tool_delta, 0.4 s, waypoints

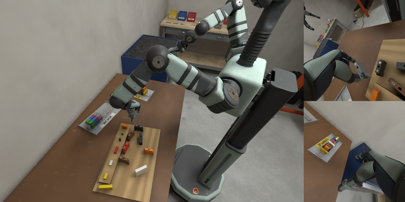R 151 440 887, 0 100 0, -82 0 58, 81, tips 13 -10 103, 18 89 104, 3 89 105, -11 90 102. L -64 603 539, 0 100 -1, -61 0 -79, 24, tips 13 -14 105, 12 -63 105, 5 -38 53, -9 -35 47. Base. Camera 718, 3 68 74, 100 -5 0

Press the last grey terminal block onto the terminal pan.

R500500500 L443522504500500449484t501486498i501513497m500500501r500500501 B500500500
